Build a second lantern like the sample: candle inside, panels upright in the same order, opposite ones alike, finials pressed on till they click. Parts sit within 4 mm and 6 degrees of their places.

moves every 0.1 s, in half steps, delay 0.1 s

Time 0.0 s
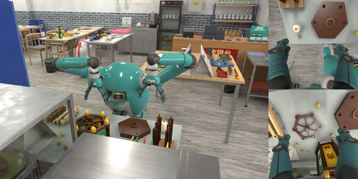C523 R442640544500600499593500464126t500425646i512574647m488574647e379596583 L526633538499600500407499536126t500575645i512426647m488426647e587590578

hold
R500496500 L500496500
R500486500e500510490 L500486500e505500489
R501470502e501508487 L501472502e509494484
R500460500498500501500e504496488 L500460500498500501500e507480488
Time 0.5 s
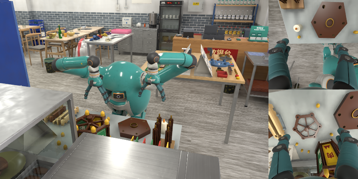C523 R442636544500600499593499464126t500425646i512574647m488574647e379597581 L526630539499600500407499536126t500575645i512426647m488426647e588589576

R500452500e507486493 L501452502e502464496
R501444502e509476496 L499444503e498452504
R501450502e507472500 L498450501e497450507
R500456500e507470503 L500458500e498450508
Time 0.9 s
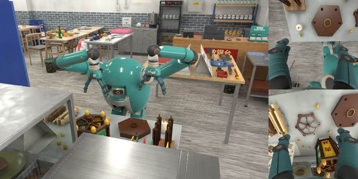C523 R442625545500600498593500464126t500425646i512574647m488574647e381592580 L526618539499600499407499536126t500575645i512426647m488426647e588580576

R500458500498500501500e505468504 L500458500498500501500e499448513
R501456502e506466506 L501456502e498444516
R501456502e506462508 L501456502e497440517
R501458502e507462510 L501458502e495438518
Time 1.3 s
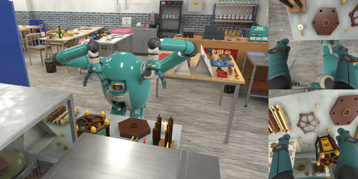C523 R442615545499600498593500464126t500425646i512574647m488574647e382584582 L526609539498600498407499536126t500575645i512426647m488426647e588567580

R500456500e508464512 L501456502e495436521
R500456500e509462513 L501456502e491432523
R501458502e508462516 L500460500e489430527
R500466500e511468517 L500466500e488432525
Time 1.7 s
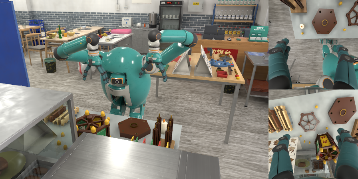C523 R442605545499600498593500464126t500425646i512574647m488574647e385576584 L526599539498600498407499536126t500575645i512426647m488426647e586552585

R499468498e512472518 L500468500e485430525
R499474498e515476522 L499472498e478426525
R499490498502500499500e515488519 L499486496502500499500e476438518
R498506494503500498500e509508506 L498502494503500498500
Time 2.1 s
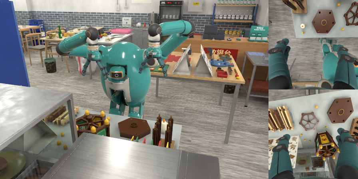C523 R442600545499600498593500464126t500425646i512574647m488574647e388570589 L526593539499600499407499536126t500575645i512426647m488426647e581537590

R498510494e502516496 L498508494
R499504498
hold
hold
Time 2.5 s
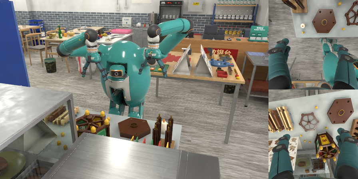C523 R441601544500600499593500464126t500425646i512574647m488574647e388573588 L526594538499600500407499536126t500575645i512426647m488426647e580537589

hold
B500501502
B500504505
B500508508
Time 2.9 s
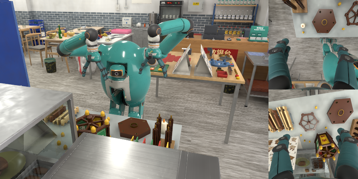C523 R442601544500600499594499465126t500425646i512574647m488574647e389573587 L526594538499600500406499535126t500575645i512426647m488426647e581537590

B499512512
R504498499 B499515516
B499517519
B499520522
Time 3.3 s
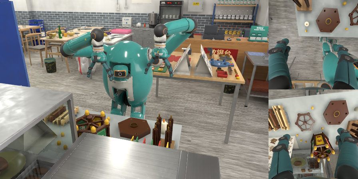C523 R453601540500600499595500469126t500425646i512574647m488574647e398573581 L538594539499600500405499531126t500575645i512426647m488426647e589537593

B499523525
B498526528
L503500501 B498528531
B498530533
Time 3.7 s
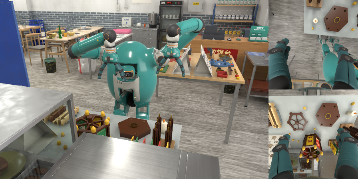C523 R473601535500600499597500477126t500425646i512574647m488574647e414573571 L557594541499600500403499523126t500575645i512426647m488426647e604537599

B498532535
B498535537
B497536539
B497537540
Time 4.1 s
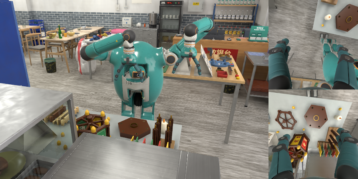C523 R500601531500600499599500488126t500425646i512574647m488574647e437573561 L583594546499600500401499512126t500575645i512426647m488426647e623537609

B497538541
B497538542
B497539543
B497539542
